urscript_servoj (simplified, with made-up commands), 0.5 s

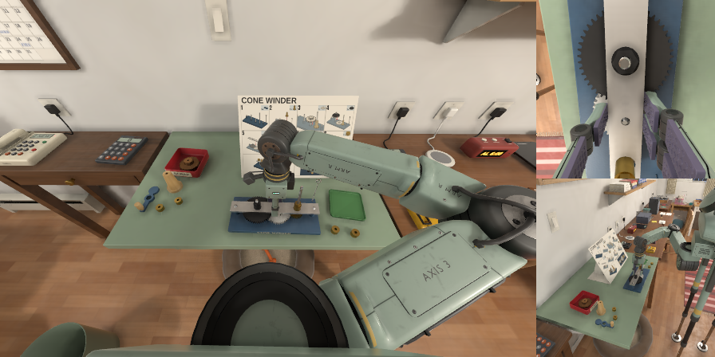R joints 73 99 -79 138 -75 90 -23, 539 -16 67, 0 0 -100, 100 -2 0, 37. Torso joints 576. Base. Head 1 49. Camera 234 1 543, 66 1 -75, 1 -100 0
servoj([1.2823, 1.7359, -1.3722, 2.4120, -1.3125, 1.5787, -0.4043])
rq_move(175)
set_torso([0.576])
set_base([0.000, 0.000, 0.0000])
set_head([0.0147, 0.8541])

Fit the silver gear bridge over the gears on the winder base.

servoj([1.2827, 1.7356, -1.3725, 2.4126, -1.3133, 1.5780, -0.4041])
rq_move(147)
set_head([0.0131, 0.8539])
